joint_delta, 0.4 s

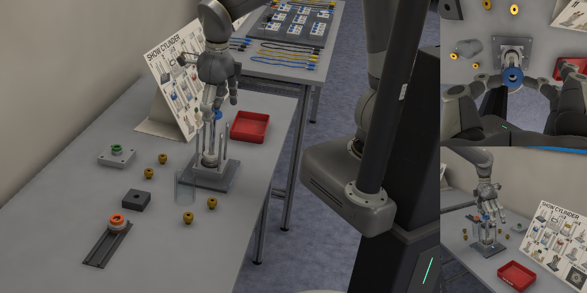R joints -93 12 -57 119 -7 64 59, 391 274 196, 2 -2 -100, 69 -72 3, 36, tips 0 -32 158, 30 95 176, 0 27 161, -30 96 176. Torso joints 705. Base. Camera -653 909 824, 72 -46 -51, -51 -86 6

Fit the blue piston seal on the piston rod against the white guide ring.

R540547533528575432477485t500506497i500500500m500489495r500500500 B500500500
